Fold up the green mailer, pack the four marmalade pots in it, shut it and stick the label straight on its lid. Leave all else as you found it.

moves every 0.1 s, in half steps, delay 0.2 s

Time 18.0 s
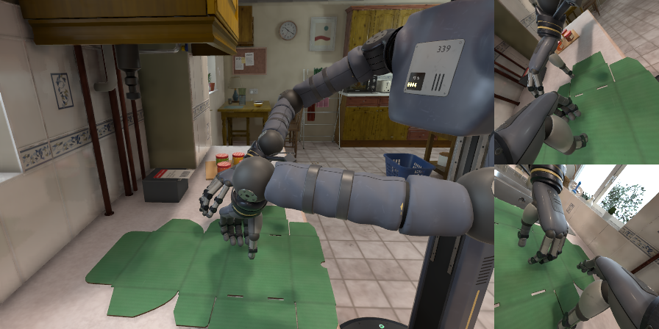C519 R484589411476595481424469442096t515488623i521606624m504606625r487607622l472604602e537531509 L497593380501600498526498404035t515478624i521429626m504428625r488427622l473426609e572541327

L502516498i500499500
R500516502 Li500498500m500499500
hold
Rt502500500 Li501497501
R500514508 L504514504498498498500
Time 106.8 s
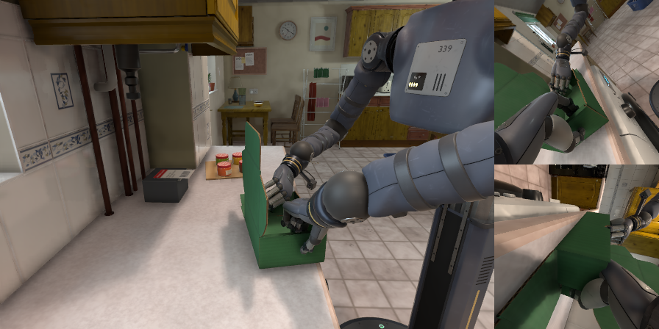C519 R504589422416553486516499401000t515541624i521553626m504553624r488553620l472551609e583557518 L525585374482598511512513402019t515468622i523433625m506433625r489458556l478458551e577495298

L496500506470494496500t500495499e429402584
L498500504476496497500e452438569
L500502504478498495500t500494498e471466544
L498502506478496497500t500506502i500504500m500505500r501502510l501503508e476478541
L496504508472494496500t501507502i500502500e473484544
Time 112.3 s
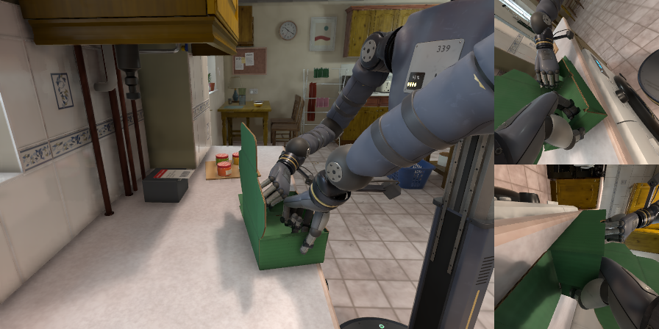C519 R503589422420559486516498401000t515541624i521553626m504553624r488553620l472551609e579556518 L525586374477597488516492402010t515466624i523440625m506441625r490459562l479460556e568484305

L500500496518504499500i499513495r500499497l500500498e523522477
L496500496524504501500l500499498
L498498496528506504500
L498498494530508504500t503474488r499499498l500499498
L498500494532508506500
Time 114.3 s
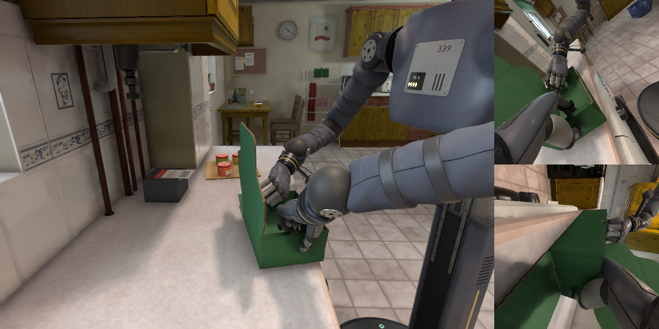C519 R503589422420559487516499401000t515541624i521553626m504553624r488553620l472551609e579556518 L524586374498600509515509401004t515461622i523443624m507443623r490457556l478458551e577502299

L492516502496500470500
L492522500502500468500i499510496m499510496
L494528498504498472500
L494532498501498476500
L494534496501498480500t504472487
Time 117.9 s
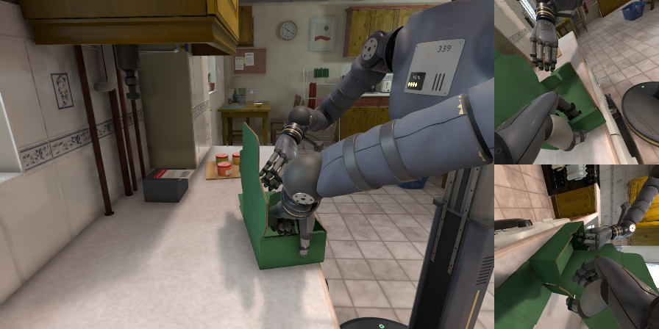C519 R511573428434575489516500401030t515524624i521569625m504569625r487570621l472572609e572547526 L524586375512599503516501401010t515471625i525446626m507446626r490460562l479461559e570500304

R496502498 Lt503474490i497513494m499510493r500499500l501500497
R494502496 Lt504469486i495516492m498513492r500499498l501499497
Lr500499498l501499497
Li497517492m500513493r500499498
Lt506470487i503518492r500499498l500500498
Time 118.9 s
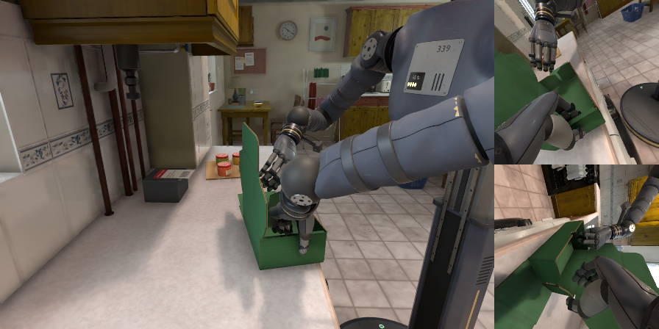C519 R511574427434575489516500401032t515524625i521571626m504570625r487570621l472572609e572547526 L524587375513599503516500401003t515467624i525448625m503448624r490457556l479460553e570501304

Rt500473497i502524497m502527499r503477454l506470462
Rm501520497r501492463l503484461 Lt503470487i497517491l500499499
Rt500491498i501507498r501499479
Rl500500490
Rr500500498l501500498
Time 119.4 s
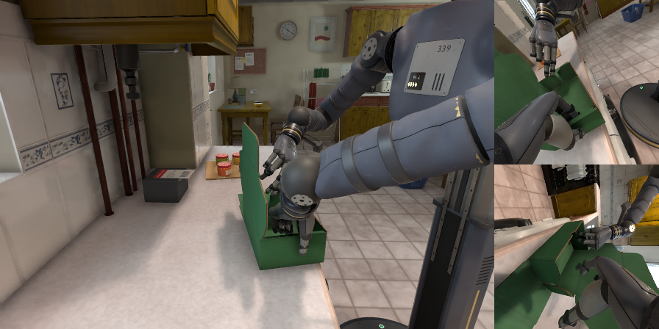C519 R511574427434575489516500401096t515490624i523604625m506604626r490540571l479538568e572547526 L524587375513599503516501401003t514467624i524449626m503448624r490457556l478459552e570501304

R499498510496502494500t500509502i500491501m500491500r500500498l500500496
R498498528491508481500t500515502i500488501m500487500
R498496540486512471500t500514501i500488500m500488500
R497496544484514469500i500489500m500488500
R497498542484514471500i500488500m500488500
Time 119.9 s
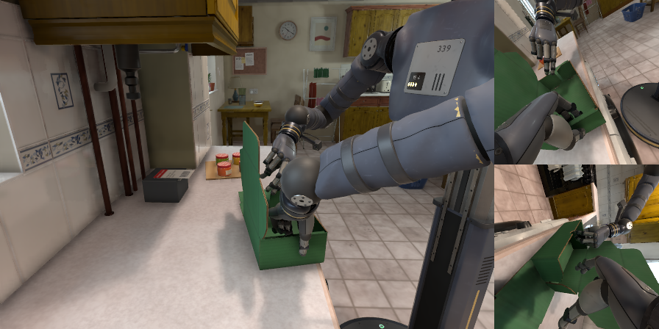C519 R511573431441580488512494401084t515497624i524595626m506596625r490540566l479539560e572542531 L524587375513599503516501401003t515467624i526449625m503449624r490457556l478458551e570501304

R500498538486514471500i500488500m500488500e512468531
R500496538486514469500t500502498i500490500m500490500e510468529
R498498538484514469500t500509499i500495500m500495500e510468527 Li493517492
R498498536484512471500t500512500i500497500m500497500
R500500534486512471500t500503500i500497500m500498500
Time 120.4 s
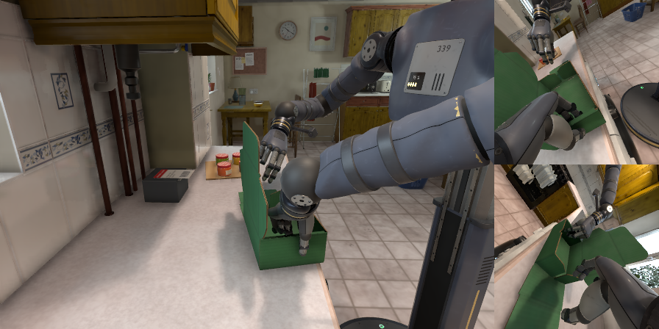C519 R512573443464591481494478403059t515505624i524578625m506579625r490540566l478539560e575533539 L524587375513599503516500401003t515467624i526449625m503449624r490457556l478458551e570501304

R498500534486514469500t501511499i499493499m500492498r500501498l500500498
R498500532486514469500t500501500i500499500m501500500r500501500l501500500
R500500530484514473500t500511499i500497499m500497499r500500499l501500499
R502500528481518475500t499499500i501504500m500504501r500500501l500500501
R504502528481522479500 Lt502469486m502513493
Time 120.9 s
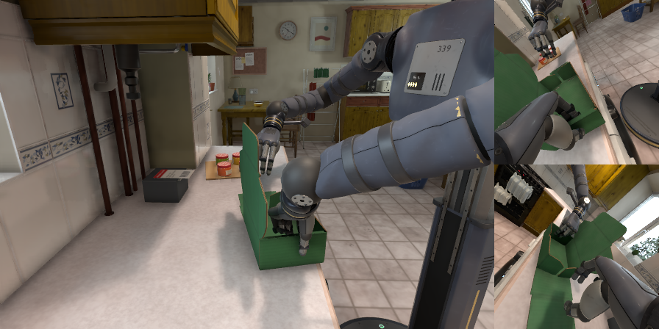C519 R513572452487595470475468409042t516517624i523573625m506574625r490541565l479539559e578526544 L524587375513599503516500401003t514467624i522448625m503448624r490457556l478458551e570501304

R504504528481524483500
R504506526481526485500 Lm501511494
R506510526481526487500 Lm498507497
R508512527481526487500
R506514528481526485500 L504512496t501470487m499509496
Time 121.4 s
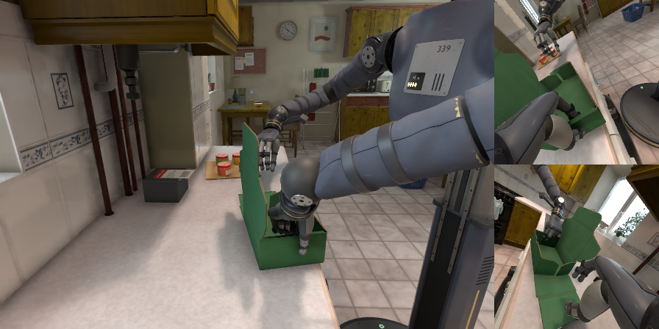C519 R514573459496589455449459424045t515517624i524576625m506577625r490541566l478539560e589524548 L524587375513599503516500401003t514467624i522448626m507448624r490457556l478458551e570501304

R506516528481526485500
R508520527479526487500
R508522527479526487500
R509522525481526485500
R507524522481526485500e545520483
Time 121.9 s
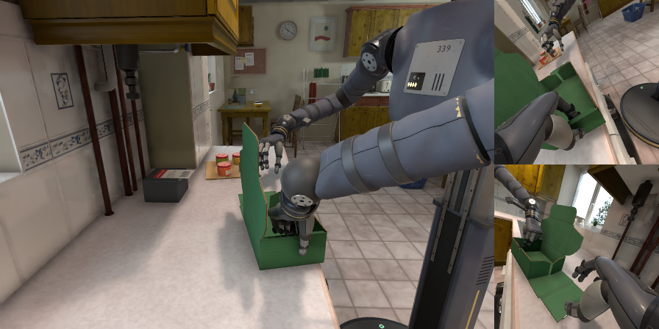C519 R517577466493579439427454448045t515517624i524576625m506577625r490541566l478539560e605532544 L524587375513599503516500401003t514466624i522448626m508448624r490457556l478458551e570501304

R507524520481528485500
R505526518481524483500
R501530518479516479500
R497534516475510476500 L504510494506500500500
R495540514475508474500 L505504488516500501500
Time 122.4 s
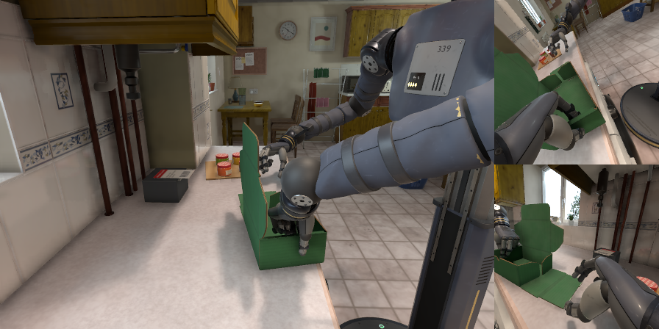C519 R519583472489568427412460476045t515517624i524576625m506577625r490541566l478539560e615538539 L524587374513599503516500401003t514466624i522448626m508448624r490457556l478458551e570501304

R498532508483506479500 L507504482526502504500
R500514502 L507504478532502506500
R503506488498500498500 L507506480526500504500
R504510464496498498500 L505506488514500501500
R505514450496498498500e491516487
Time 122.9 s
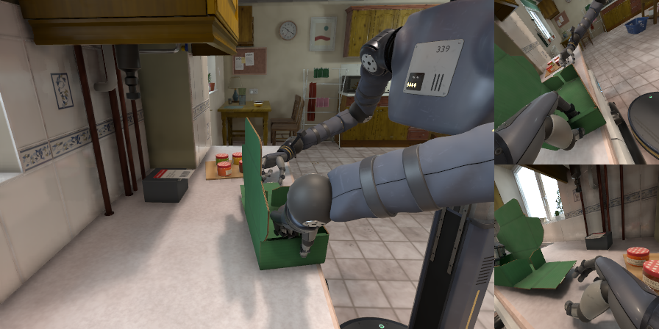C519 R518590474495557418405472486045t515517624i524576625m506577625r490541566l478539560e614542536 L525586372510597522515521403003t514466623i522448626m508447625r490457556l478458551e579510299

R507512446e493512490
R507506444498500500500e492510492
R509502442e492510492
R507500454e494508494 L502504502492500498500
R503500478e496504498 L499504510478500495500t502471487m498511494
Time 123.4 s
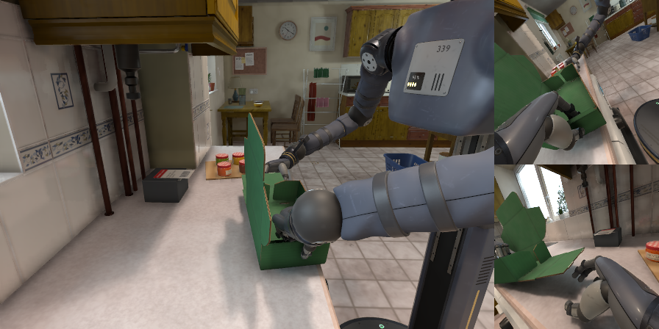C519 R520593460497555417405473486045t515517624i524576625m506577625r490541566l478539560e611546533 L525586372509596526515525404003t514466623i522448626m508447625r490457556l478458551e580511299

Re500502500 L499504516470500494500
L499504518468500494500
L499508514474500496500
L500518508
Ri499501501 L502522502t502469487m497509496
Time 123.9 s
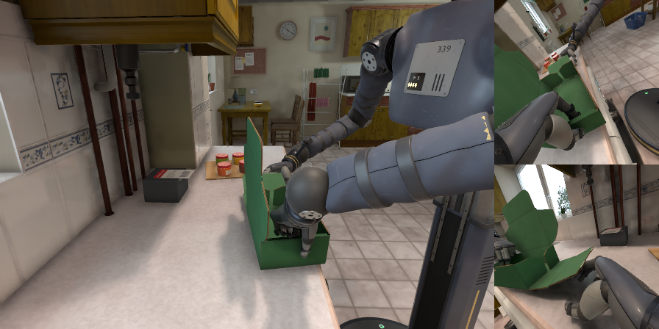C519 R521593456497555417405473486045t515517624i524576625m506577625r490541566l478539560e611546532 L524587374513599506516504401003t514467624i522449625m508448624r490457556l478458551e571501303

L502522498498500498500t505469486i497515492m497512493
hold
L500522500498502498500
Li493512494
L504520498
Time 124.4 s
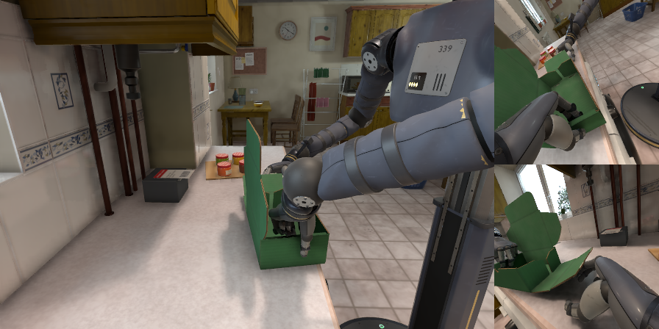C519 R521593456497555416405473486046t515516624i523577626m506577625r490541566l478539560e611546532 L524587374513599503517500401003t515469624i527451624m505450623r490457556l478458551e570501304

R504494494500502502500i501499499 L504520498498500500500
R513482487500508508500 L504520500494500498500
R519476481499512512500 L504520502492502498500e483492515
R517474479499512514500 L504520504490502497500
R511474479501508518500 L502520504492500498500
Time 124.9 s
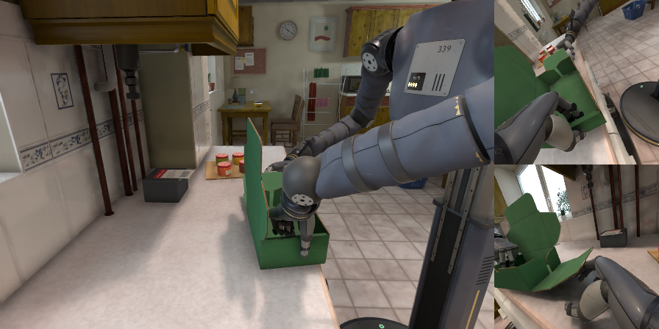C519 R523590454491554416405469490046t515516624i524576625m506577625r490541566l478539560e618547530 L524587374514599500517497401003t515469624i527452624m505450623r490457556l478458551e568499305

R503476478507502522500
R500478474511496525500
R498478470510492527500i501500500
R497482476509494521500i501500501
R497492488503496510500
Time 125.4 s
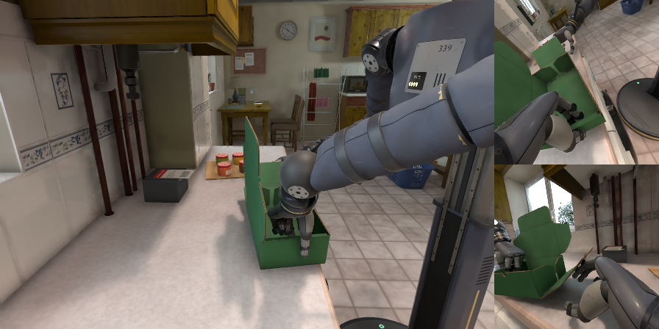C519 R525583448478555420413451490046t515516624i524577625m506577625r490541566l478539560e625551521 L524587374514599495517493402004t515470624i526452624m505451622r490457556l478458551e567497307

R496500496500498502500
hold
Ri500501500
hold
L504512496508502500500
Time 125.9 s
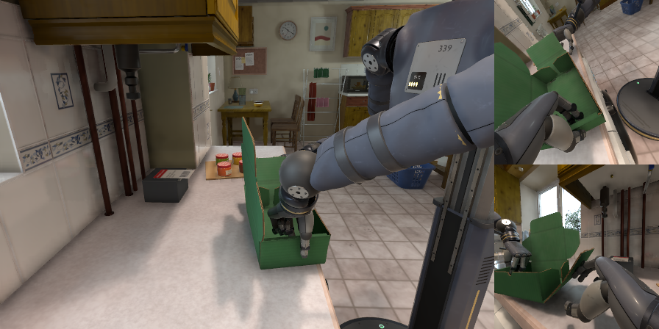C519 R525581446476556420417446487045t515516624i524576626m506577625r490541566l478539560e625552520 L524587374514599495516493402004t515470624i526452624m505451622r490457556l478458551e567497307

L509498489522506501500
Ri501502500 L509490485534504504500
L507490486538500504500
L505494490538496504500
Ri500499499 L502498494536494504500
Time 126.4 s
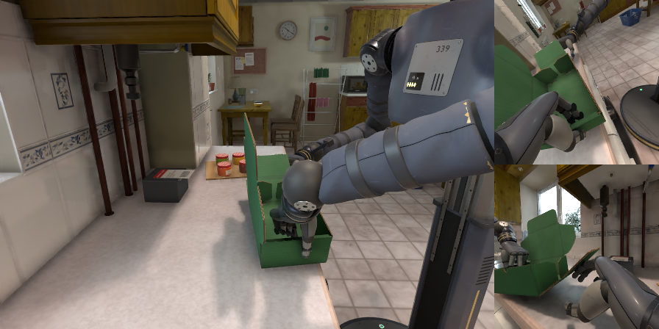C519 R524582446476556420417446487046t515516624i524577626m506577625r490541566l478539560e625552520 L525586373512598513514511402004t515469624i526452624m505450623r490457556l478458551e576505300

L500500494534496504500t504468487i493512494m500513492
Ri499499500 L500504496534496504500
L500508496524496503500t505470488i493514493m500516490
L502508496i495518492
L500510500498500500500
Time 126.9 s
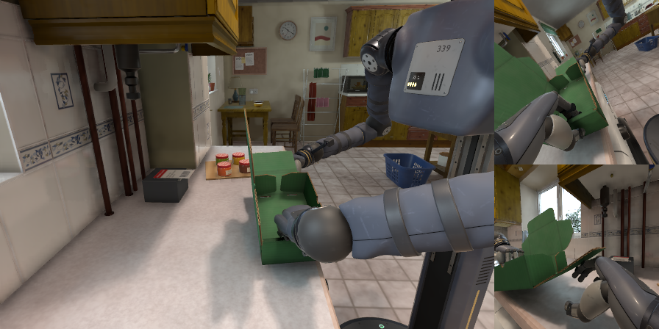C519 R524581446476556420417446487046t515516624i524577625m506577625r490541566l478539560e625552520 L525586373508590544517542411003t515466623i524448625m505447625r490457556l478458551e585518298

L500508504490502499500
L498508504488502499500
L496506500494500498500
hold
hold
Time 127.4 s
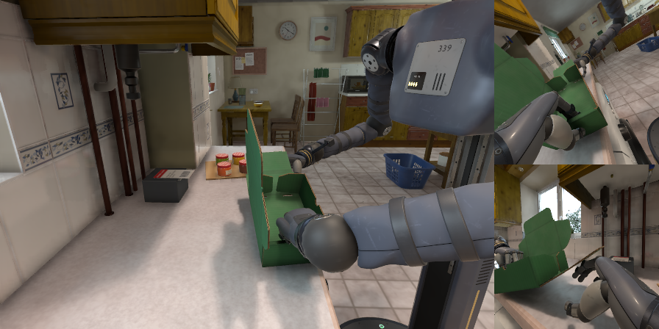C519 R525581446476556420417446487046t515516624i523577625m506577625r490541566l478539560e625552520 L526586373507591540516539409004t515467624i523449626m505448625r490456555l478458551e584516298

Lt504472488
L496506502494500498500
L496506506482502497500
L496506508476504495500
L496506508474504494500
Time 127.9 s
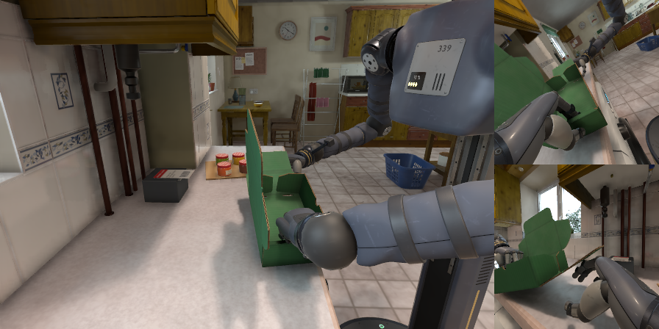C519 R525581446476556420417446487046t515516624i523577625m506577625r490541566l478539560e625552520 L526587373507592538517536408004t515467624i523449626m505448625r490457555l478458551e583514298

L495506510472504494500
L495506510472504496500
L496504508472504496500
Ri501501500 L496506508472502496500t503470488i496516492
L495506510474502498500
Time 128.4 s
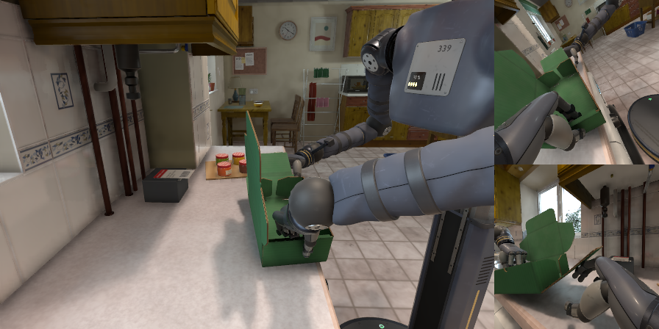C519 R525581446476556420417446487046t515516624i523576625m506577625r490541566l478539560e625552520 L526587374512598514514513402004t515468624i523450625m505449623r490457556l478458551e573504302

L498504508474504498500i496514493m500513492
R500500500 L498504508472504496500i495511494
L498504508472504496500
L498504506478504499500
L498502502486502499500t503468487i498515493
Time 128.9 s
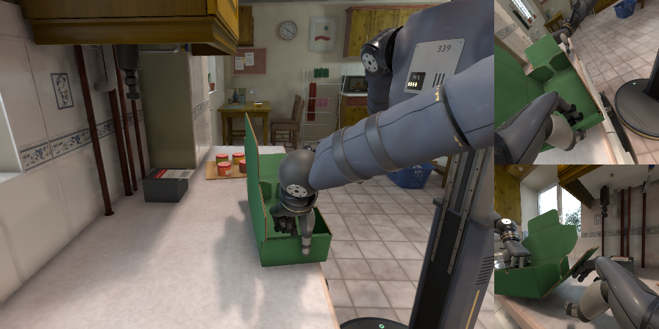C519 R525582446476556420417446487046t515516624i524576625m506577625r490541566l478539560e625552520 L525587376515598491511489401005t515470625i523451625m505450623r490457556l478458551e564495310

L500502498
Li499516492
Ri501503500 Li500517491
hold
Li498514493
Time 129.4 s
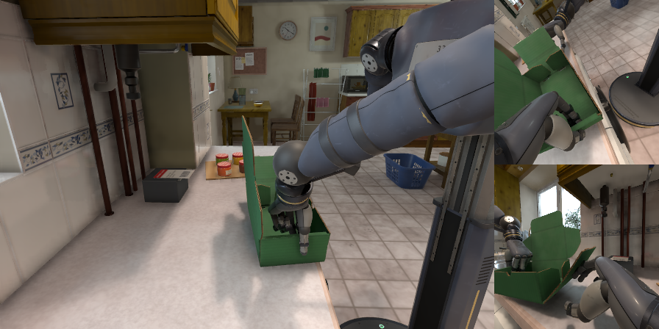C519 R525582446476556420417446487045t515516624i523575625m506577625r490541566l478539560e625552520 L525587376516598484509483402005t513469624i521450625m505449623r490457556l478458551e562493311

R502506508498502498500i501504500 Lt503468487i497512494
R505516522496504494500 L500504500i498514494
R506520530495504490500 Li499516492
R504516530493504488500 L500506498
R502502528493504488500 L500508498
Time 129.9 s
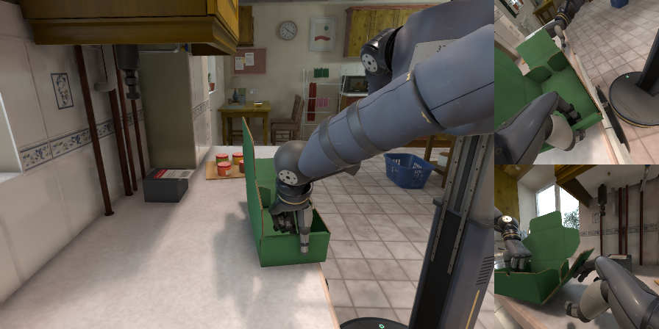C519 R525584449477555420415449490047t515516624i524578625m506577625r490541566l478539560e628552519 L525587376516597484509482402004t514469624i520450625m505449623r490457556l478458551e562493312

R501490524491504485500e498480530 L500508498t503469487i498513494
R499478510494502494500i500500501e498482526 L500508496
R501472486504500508500i500499500e502494506 Lt502468487i497510495
R502472470509498517500i500499500e504504494 Li496507497
R502476464511498521500i500499500e503510488
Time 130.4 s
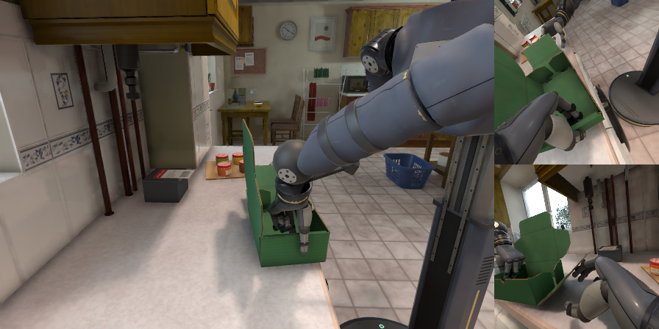C519 R526582454479552417411455495047t515516624i524579626m506577625r490541566l478539560e628549523 L525587376515597483510481402004t515470624i526451624m505450622r490457556l478458551e561493312

R502480462513496523500i500499500e503514480 L502508496i497510496
R500488460513492525500e502522468
R501492458512488529500e498528460
R499496458512488529500 Li496508496
R498496468509490523500i501499500
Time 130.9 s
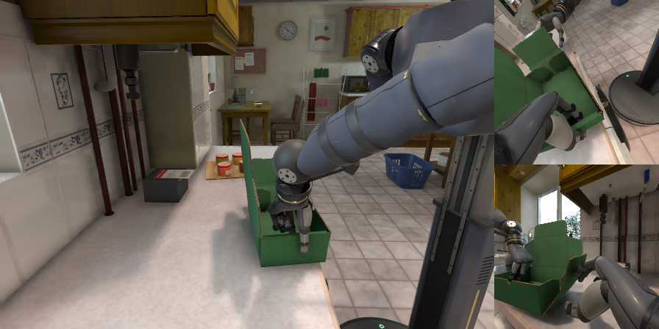C519 R526576445471555422422439486046t515516624i523577625m506577625r490541566l478539560e629553517 L525587376515597483509481402004t515469624i525451625m505450622r490457556l478458551e561493312

R499498484
Li497511495
R500502498
hold
Li496508497
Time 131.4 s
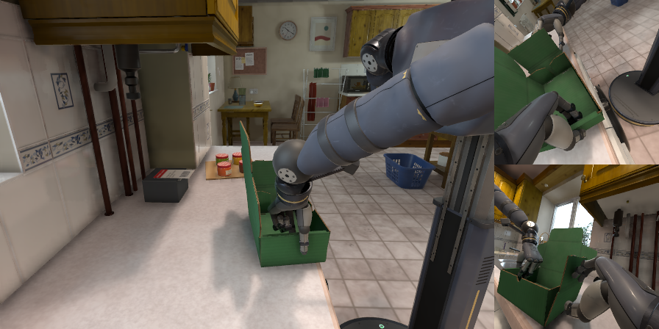C519 R526576440468555423432430478046t515516624i524576625m506577625r490541566l478539560e628556513 L525587376515597483509481402004t515469624i525450625m505450623r490457556l478458551e561493312

hold
R498498494506494504500
R497496486511484511500 Lt501469488i496511495
R495496480515478515500
R493498480517476517500i500501500
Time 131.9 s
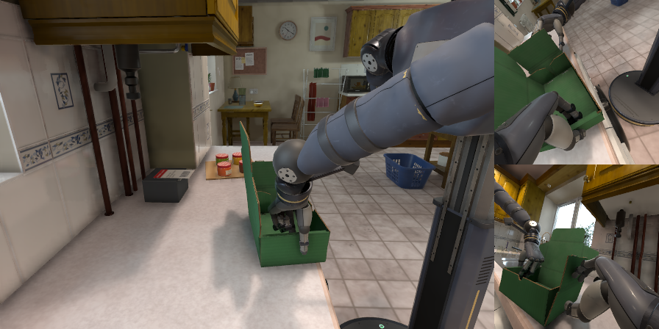C519 R526576438470557423436428472046t515516624i524576625m506577625r490541566l478539560e625556515 L525587376515597483509481402004t515469624i524450625m505450623r490457556l478458551e561493312

R495498480519474517500 Li497513494
R495498480519474515500
R493500482519476513500
R493502482521476511500
R495502482521474509500i500501501e430482534
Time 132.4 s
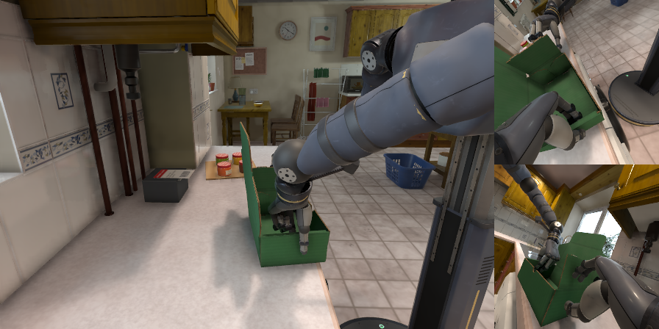C519 R525575434478566428457427447046t515516624i524576625m506577625r490541566l478539560e611555522 L525587376515597483509481402004t514469624i524450625m505450623r490457556l478458551e561493313

R495504480522474507500
R493506480524474507500
R493506480524474505500
R493506482524476503500t501502500i501498500m500499500
R495510482526476504500t501507499i500496499m500497499r500500499l501500498
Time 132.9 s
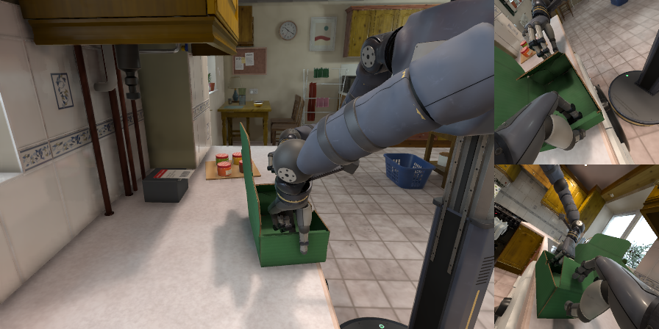C519 R524577430489579439478438424046t515516624i523576626m506577625r490541566l478539560e592551528 L525587376515597482509481402004t514469624i524450625m505450623r490457556l478458551e561493313

R495512482528478502500t501515498i500492498m500493498r500500497l501500497
R495512484528480500500t502524495i499487497m500488497
R497512486530482500500t502524494i499485497m500488497r500500497l501500497
R497512490532486500500t501513497i500490499m500491499r500500497
R497508490524490499500t499486503i501508502m500505503r500500502l500500502
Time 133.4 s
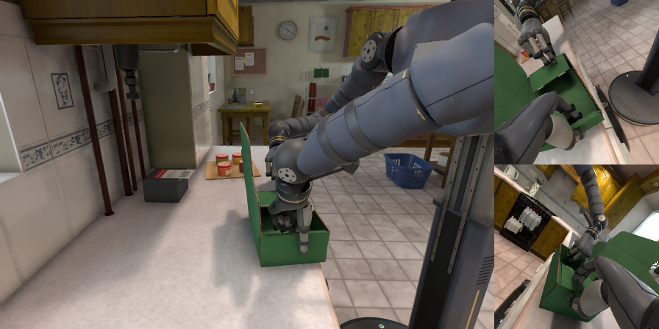C519 R523580427498592460496460408019t516533621i523566624m506568623r490540563l479539557e574547527 L525587376515597483509481402004t514469624i524450625m505450623r490457556l478458551e561493313

R497508490512496499500t498482504i501510502m500506503r500500504
Rt498481503i501511502m500508503
Rt499494501i501504501l500500502
Rt500502500i500499500
Rt500505499i500497499
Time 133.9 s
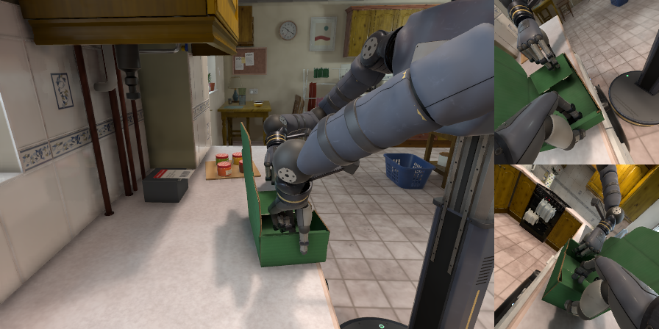C519 R522581426500596471499471404044t515516625i524575626m506575626r491540566l479539559e569547524 L525587376515597483509481402004t514469624i524450625m505450623r490457556l478458551e561493313

R498504496508498500500t500507499i499496499m500498499
R494512494524496499500t501510498i499494499m500495498r500500499l500500499
R492516492532490500500r500500498l500500498
R490520493534486502500r500500497
R490520493532486508500m500498500l500501498
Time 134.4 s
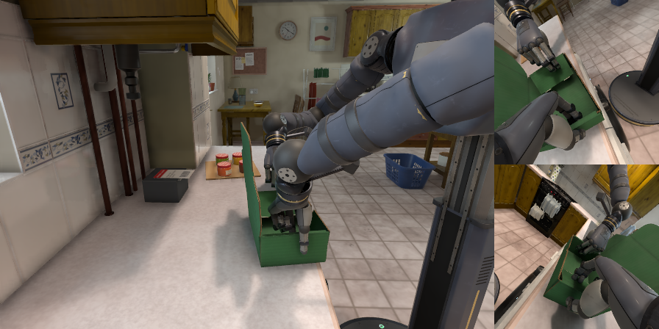C519 R522583426500599485504485401029t516528623i523570625m506572624r491540565l479539559e563546521 L525587376515597483510481402004t514469624i524450625m505450623r490457556l478458551e561493313

R492516496525492520500
R498512496520498527500t500502500i500498500m500498500
R502506496516500529500i500497500
R502504498505500522500
R502504502485498511500t500502500i500497500m500498500
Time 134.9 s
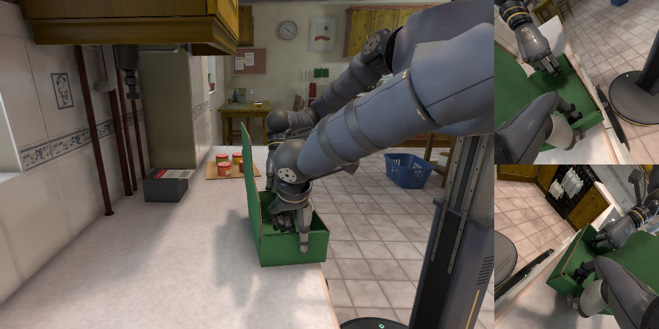C519 R520586426483598507510509401024t516530623i524568625m506569624r491540563l478540557e557546516 L525587376515597483509481402004t514469624i524450625m505450623r490457556l478458551e561493313

R500502506472494502500t500503500i500497500 Lt500470488i497512494m500512493
R498502508468492498500t500504499i500496499m500498500
R498500506468492496500t500505499i499494499m500497500r499501499l500500499 Li496511495m500512494
R498500506468492496500t500505499i499493499m500497500 Li496508497m501510496
R498500506468494496500t500506499i499492498m500496499
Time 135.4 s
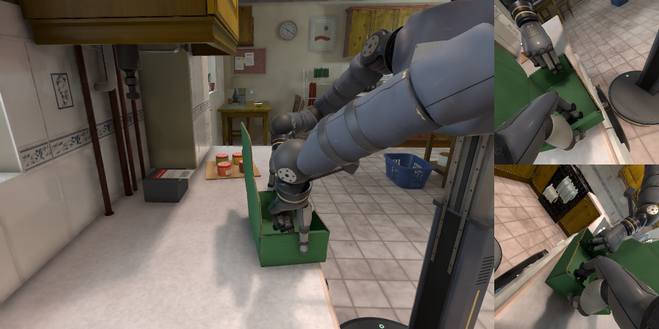C519 R520586426480597485514488402020t516533623i524568625m506567624r490541563l478540557e564544524 L525587377515597483509481402004t514469624i525450625m504450623r490457556l478458551e561493313

R498500506470494496500t501507499i499491498m500496499r500500499l501500499 Li496513494m500513493
R496498504478496499500t501509498i499491498m500495499 Lt501471488i496513494m501512493
R496498502t501510497i499491497m500495498r500500498
Rt501511497i499490497m500494498l500500499
R498498500t501512496i499489497m500493497 Li496511495m498515491
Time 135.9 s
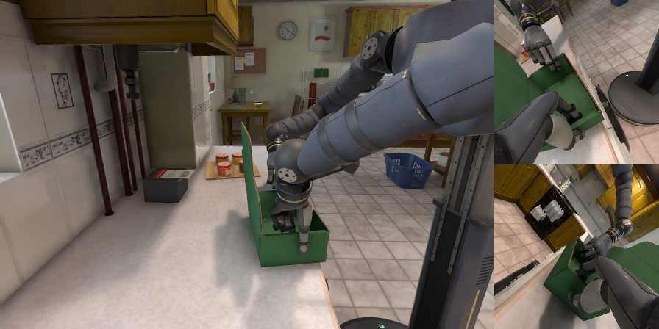C519 R520586427483592464518467407015t516535623i523565625m506565625r490541561l479540555e569544528 L525587376515597483510481402004t515468624i524450625m506449623r490457556l478458551e561493312

Rt501513496i499488497
Rt501514495m499492497r500501499l500501499
Rt501515495i498487496m499491497 Li497513494
hold
Rt502517494i498486495m500491496r500500499l501500499
Li495507497m499514492
